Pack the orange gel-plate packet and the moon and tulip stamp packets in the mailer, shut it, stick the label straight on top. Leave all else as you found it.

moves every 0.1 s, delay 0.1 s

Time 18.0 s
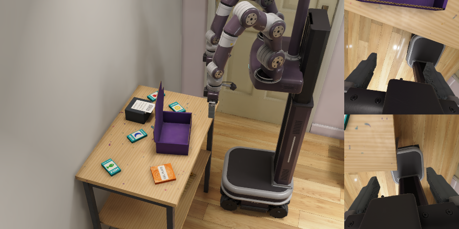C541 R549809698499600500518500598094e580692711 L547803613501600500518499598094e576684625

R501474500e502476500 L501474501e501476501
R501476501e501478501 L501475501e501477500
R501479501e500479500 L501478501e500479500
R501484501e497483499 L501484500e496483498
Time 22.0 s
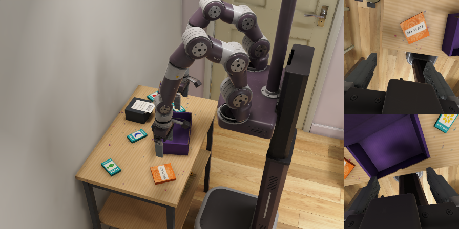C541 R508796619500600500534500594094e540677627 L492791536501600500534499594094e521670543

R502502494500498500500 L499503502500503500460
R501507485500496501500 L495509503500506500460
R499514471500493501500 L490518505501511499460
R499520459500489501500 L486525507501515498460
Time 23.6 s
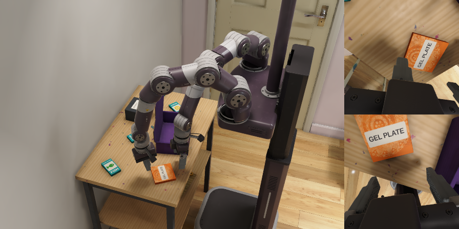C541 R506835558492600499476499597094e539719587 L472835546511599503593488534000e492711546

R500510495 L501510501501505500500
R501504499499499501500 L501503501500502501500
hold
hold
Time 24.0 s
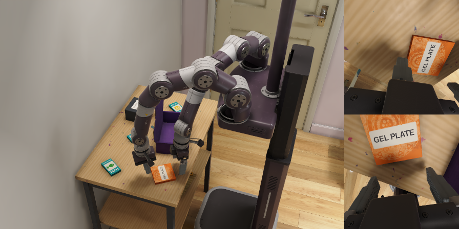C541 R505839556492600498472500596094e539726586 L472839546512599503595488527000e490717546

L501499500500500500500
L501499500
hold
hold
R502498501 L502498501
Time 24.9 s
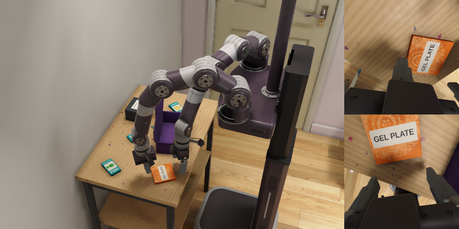C541 R506839556491600497472500596094e539725586 L472839546512599503595488527000e490716546

hold
R500503500500500500460 L501503501
R498508500500500500460 L502509501
R497515499500500500467 L502516501
R496519498 L502520501
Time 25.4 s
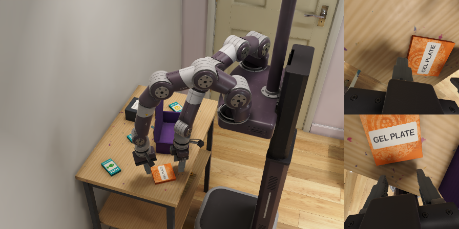C541 R505841556492600498472500596054e539727586 L472840546512599503595488527000e490718546

R496519498 L503519501
R496514499 L505515501
R495508499 L506508502
R495503499 L507503503
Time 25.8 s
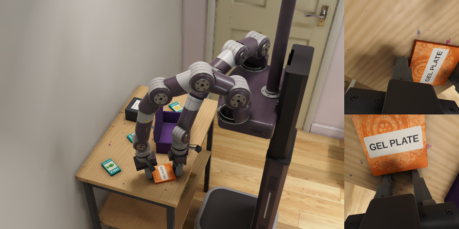C541 R503848555492600498472500596040e538736586 L473849546512599504595488527000e489725546

R495501499 L506500502
R495501499 L505500501
R496501499
R497501499500500501500
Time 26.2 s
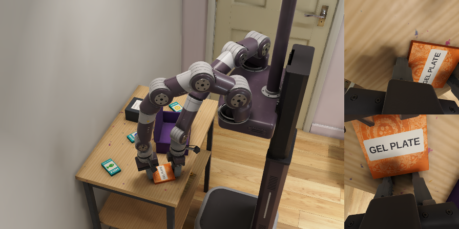C541 R502849554493600498472500596040e538738586 L474849547510599503596489527000e489726547

L507500502
R498501500
hold
R497498501500499502500 L507497501500499498500
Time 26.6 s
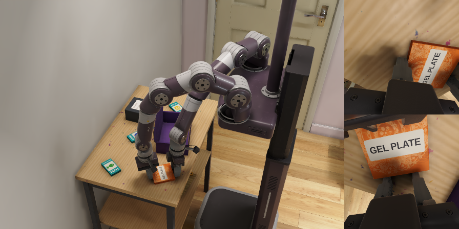C541 R501849554494600498472500596040e538739587 L474849547510599503596490528000e489725547

R497493502500497502500 L508492501500497498500
R497482504499493502500 L510484501501493498500
R497471506499490502500 L512475502501490498500
R499463511499487502500 L516468504501487498500
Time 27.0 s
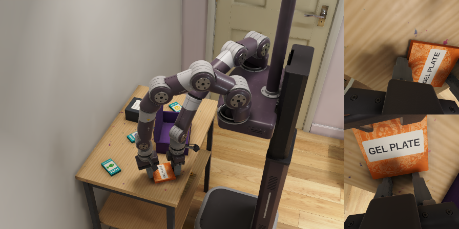C541 R501847556494600498468500595041e537735587 L475846547510599504594490532000e490722547

R502460515499485502500 L521465507500485498500
R506462520499483502500 L525466511500483497500
R509465525499483501500 L529469516501483497500
R511471529499483501500 L531475522501483497500
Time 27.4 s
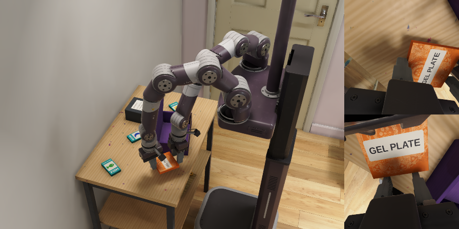C541 R504833563494600496449500586041e536717590 L480833549508600505586491551000e494708547

R512477533499483502500 L533480527501483497500
R511482536499482502500 L532485531502483497500
R509485538499482502500 L531489534502483498500
R506488539499482501500 L528492536502483498500
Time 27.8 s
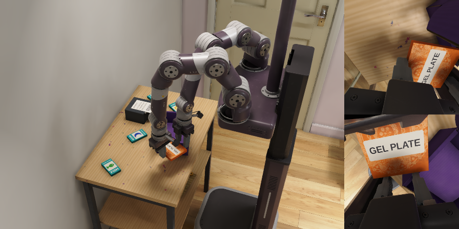C541 R510824578495600495430501572041e536704598 L490824558506600507571490570000e501698554

R503491540499482501500 L526494539502483497500
R500493541499482502500 L522496541502484497500
R496494541498482502500 L519496542502484498500
R492495541498481502500 L514496544503483499500
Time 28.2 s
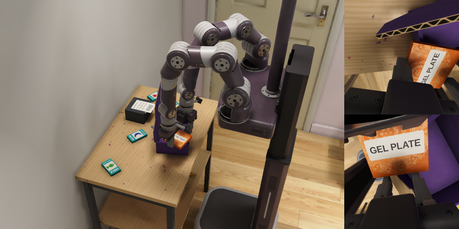C541 R513821596497600494415501553041e535698610 L498821572505600508552490585000e508696564

R489496541499481502500 L511497545503483499500
R485498539499482502500 L506500545503483498500
R482500537499483502500 L502502544503484498500
R480505530498484502500 L499506538504485499500
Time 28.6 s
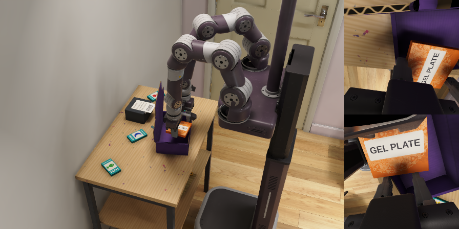C541 R510821615499600493405501531041e533698625 L502821587502600509530491595000e513695576

R482508522498487502500 L498509531504487499500
R487508511499491502500 L498508522504491499500
R491506503499494502500 L498505515503495499500
hold
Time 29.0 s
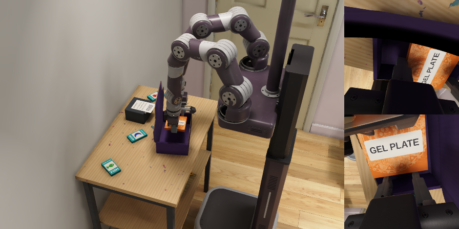C541 R503824627500600493401501513040e530703634 L501825597501600509512491599000e512699584

R498500495 L499499508
hold
hold
R498502495498500500500 L499502507
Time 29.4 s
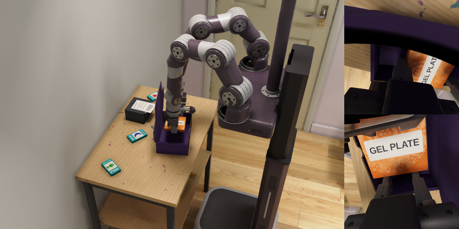C541 R502825627499600493401500510040e529704634 L501826598501600509510491599000e512700585

R497508496 L498507507
R497518496 L497517507
R497526496 L496525506
R498531496 L497531506
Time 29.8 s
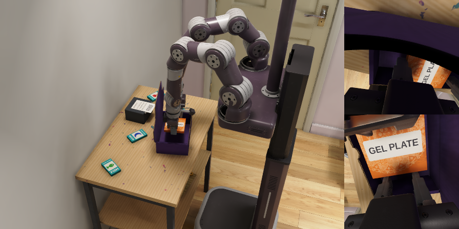C541 R502829628500600493401501510040e528708634 L500830598502600509510491599000e511705585

R499532496 L498532506
R500529496 L500528506503500501500
R500523496 L500521506
R500514497 L499513505502500501500
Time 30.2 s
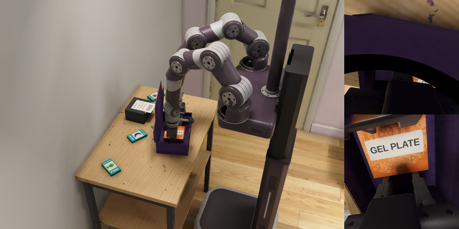C541 R501843628500600493401501510040e525720634 L500844598502600510510490599000e511718585

R500508498 L499508504501500500500
R499503500 L499503502498500500500
R500500502 L499500499495500501500
R501498504 L499499497495500501500
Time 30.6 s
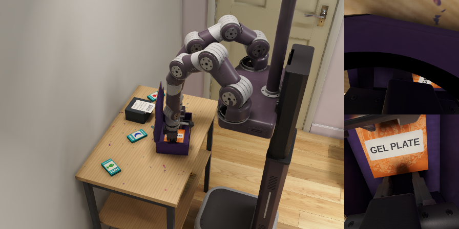C541 R501847628500600493401501510040e525725635 L500848598501600508510492599000e510722586

R501498504 L500499496496500501500
hold
hold
L501499499
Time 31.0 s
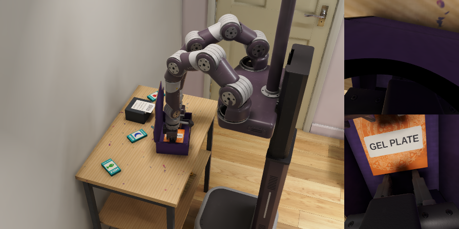C541 R501847629499600492401500510040e525724636 L499848597500600502510498599000e507721590

hold
hold
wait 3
L501500499
hold
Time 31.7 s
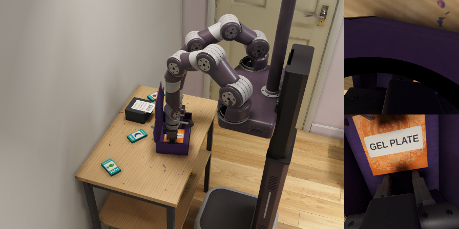C541 R501847629499600492401500510040e525725636 L499848597500600502510498599000e508721590

hold
hold
R501493500 L501493500
R501485500 L501484500
R501472500 L502472500
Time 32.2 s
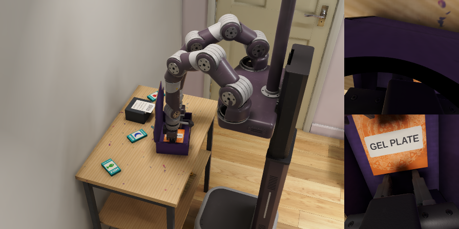C541 R501846629500600492401500510040e525724636 L499847596500600502510498599000e508721589

R502462501 L502462500
R504458506500502500500 L502456499500502500500
R508461514499505500500 L503456498499506500500
R513472528498509500500 L504458497499511500500
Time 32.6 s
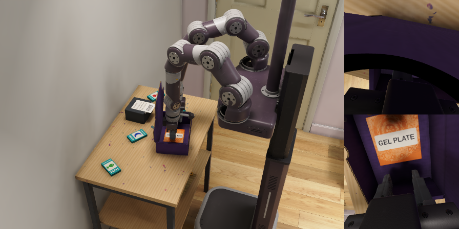C541 R502832630499600492401500511040e528711637 L499833596500600502511498599000e508706589

R515486542498512500533 L505461496499516500540
R510498551498514501500 L503462493499518500540
R505505553498514501500 L501464491499519500540
R500506542499511500500 L500474491500515500533
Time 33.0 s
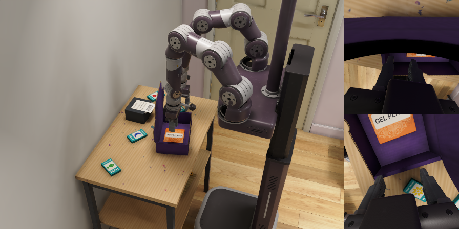C541 R506825646496599489404499527073e534704649 L500816595500600502531499595040e509689588

R497504528500507500500 L499484492500510500500
R495503521500505500500 L499487493500508500500
R495503519500505501500 L500488493500507500500
R496503519500506501500 L500489494499507500500
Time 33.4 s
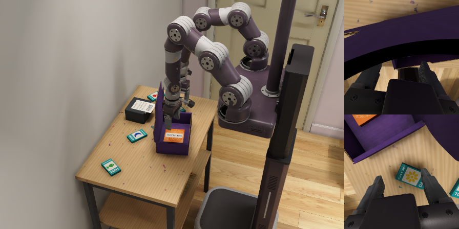C541 R505827660495599487408500538073e534707659 L499807592500600502547498588073e509681585

R491503526500508501500 L497485491499510500500
R482505539499511501500 L491477486499515500500e506482482
R473508547498513501500 L485473482499518500500e511481475
R469510548498514501500 L481472476498521501500e513482471
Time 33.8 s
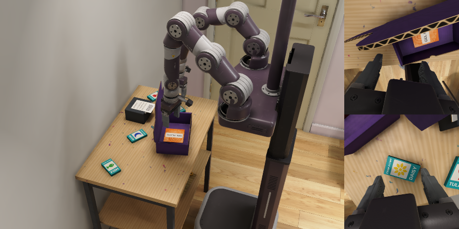C541 R500829672492599487413499549073e533710667 L497801589500600503559498581073e509675581

R465506545499515502500 L476473476498520501500
R463510541499515502500 L473481480499520500500
R464512535499513502500 L470487483499520500500
R467515528500512502500 L467491487499520501500
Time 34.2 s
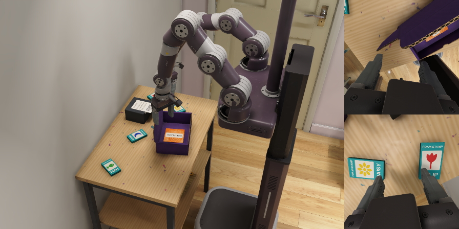C541 R486833691488598486425500566073e531723677 L488791580500600502580499560073e512669570

R476514518500509502500 L466497492499519501500
R487510508500505501500 L465503497499519501500
R494505502500503501500 L466508503500519501500
L470513510500519501500
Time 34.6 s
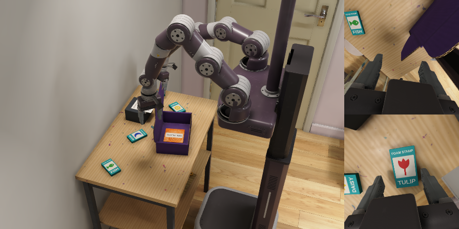C541 R475839699485598486434501575073e529737680 L473790577500600501594500535073e508672567

L473517516500519501500
L477520520500520501500
L481521523500520501500
L485523525500520501500
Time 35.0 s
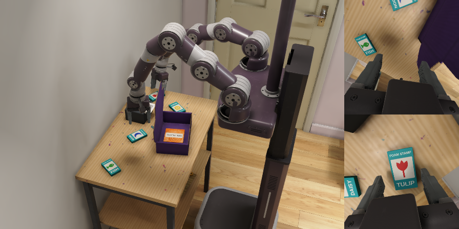C541 R474839699484598486435500576073e529738680 L461796582500600501600500508073e500682570

L488524526500519501500
L490525527500519501500
L493526527500519501500
L495526527501520501500
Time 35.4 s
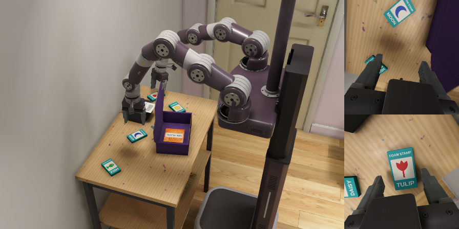C541 R474839699484598486435500576073e529738680 L455806593500600500598500479073e495693578

L496527526501520501500
L498529525501519501500
L499530524500519501500
L501531523500520500500
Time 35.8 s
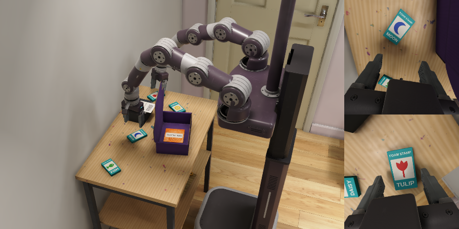C541 R474840699484598486435500576073e529738680 L452818603500600500588500453073e492706585

L502532519501520500500
L503534516501519501500
R501499499 L504531512501517501500
L504526509501514501500
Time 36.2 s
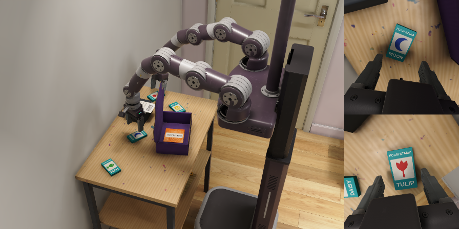C541 R474840699484598486435500576073e529738680 L452832611500600500571500430073e491720590

L503517505501509501500
L502509502500505500500
hold
L501500499
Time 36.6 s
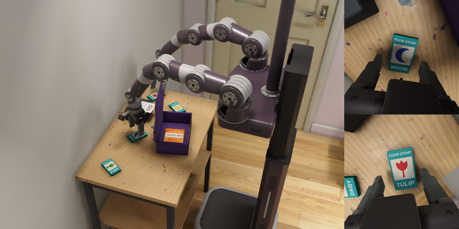C541 R474840699484598486435500576073e529738680 L453840614500600500560500420073e492728592

hold
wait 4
R501498498
L501499498
R501499498
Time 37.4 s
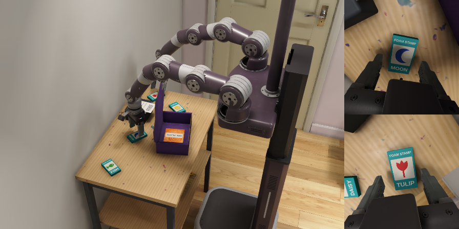C541 R474839699484598486435500576073e529738680 L453840614500600500560500420073e492728592

hold
hold
R500500499500500500497
R499503499
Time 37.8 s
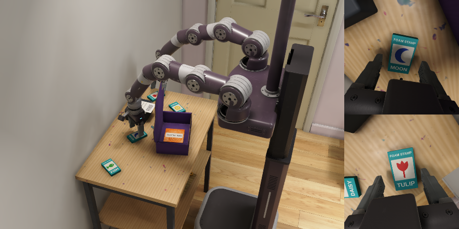C541 R474840699484598486435500576073e529738680 L453840614500600500560500420073e492728592

R498508499500500500497
R497511499
R498514498500500500497
R498513498
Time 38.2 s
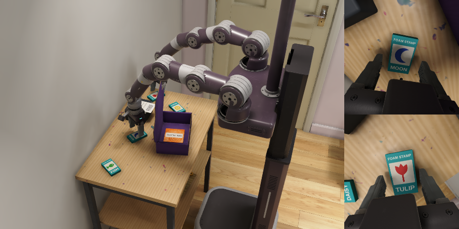C541 R473844699485598486435501576064e529743680 L453840614500600500560500420073e492728592

R499509498501500501500
R500504498
hold
hold
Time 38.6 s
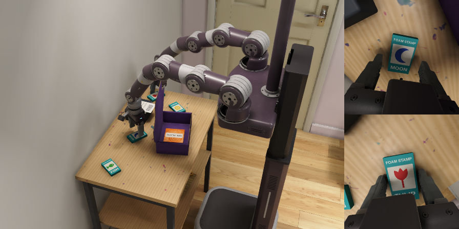C541 R472848698484598487435500576064e529748679 L453840614500600500560500420073e492728592

R501499500500500500497
hold
R502499499500500500497
hold
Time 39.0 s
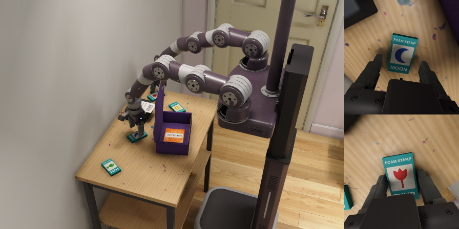C541 R472848699484598487435500576058e529749679 L453840614500600500560500420073e492728592

R501498499500500500497
R501498499
R501499499500500500497
hold
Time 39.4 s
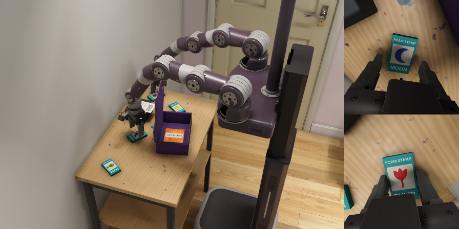C541 R472848699484598486435500576053e529748679 L453840614500600500560500420073e492728592

R501499499500500500497
hold
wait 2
R503496498
R506492497500499500500
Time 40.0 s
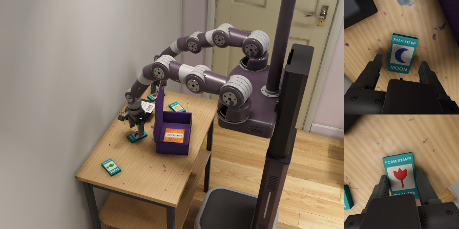C541 R472847699484598486435500576052e529749679 L453840614500600500560500420073e492728592

R512483492500496500500
R521476486500493500500
R530473477500491500500
R537473469500490500500
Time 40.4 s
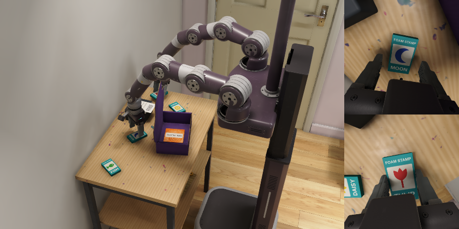C541 R479841695485598486430499571052e529737679 L453840614500600500560500420073e492728592

R539475463500489500500
R538477458500488499500
R534479454499488499500
R529481451499488499500
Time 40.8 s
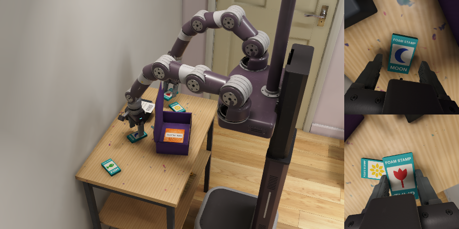C541 R494831679487598484419499559052e533717673 L453840614500600500560500420073e492728592

R525483448499488499500e503474473 Le499502500
R521484445499488499500
R516487444499488500500
R512490442499488500500
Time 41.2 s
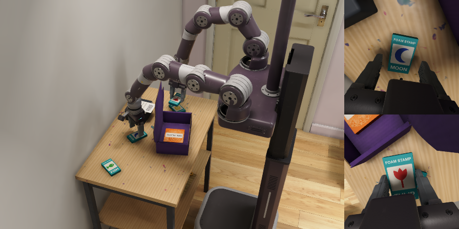C541 R504824658490598482411499545052e536706661 L453840614500600500560500420073e492728592

R507493441499488500500
R502497441499488500500
R498504442499488500500 L501499500
R493512445499488500500
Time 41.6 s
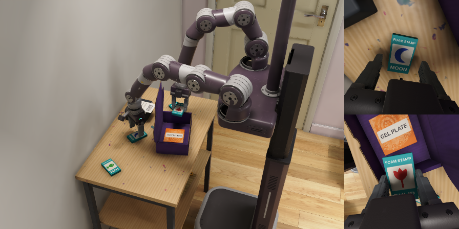C541 R506823634493598481404499529052e537702646 L453840614500600500560500420073e492728592

R490523451499488500500
R488532459499489500500
R490534472499492500500
R493532483499495500500
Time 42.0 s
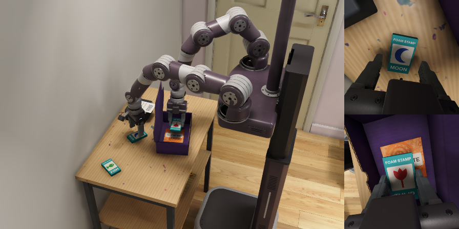C541 R502834616498598480401500514052e532712632 L453840614500600500560500420073e492728592

R496524492499497501500
R499516498
R500509500
R500504500500500501514
